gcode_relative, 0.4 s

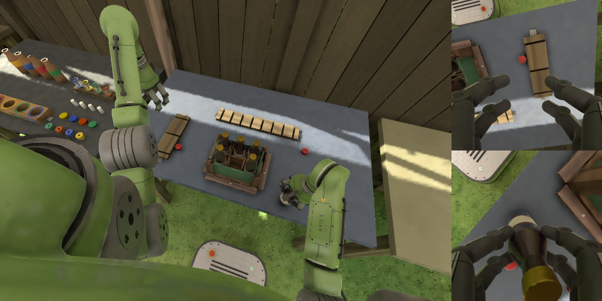R 402 -136 103, 12 12 -99, 69 70 17, 32, tips 19 -23 146, 18 25 146, -18 24 147, -18 -24 146. L 494 423 312, 0 -1 -100, 22 98 0, 42, tips 19 29 147, 18 -29 147, -18 -29 147, -18 29 146. Base. Camera 98 23 809, 49 16 -85, 32 -95 0

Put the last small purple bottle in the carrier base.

T1 G91 G1 X-0.6 Y0.7 Z30.7 A0.0 B0.0 C0.0 S16.4
T1 M100 (thumb) -0.5 2.7 -0.7
T1 M100 (index) 0.0 -2.2 -0.8
T1 M100 (middle) 0.0 -3.2 -1.0
T1 M100 (ring) 0.0 3.5 -2.3
T2 G91 G1 X0.0 Y0.0 Z0.0 A0.0 B0.0 C0.0 S42.2
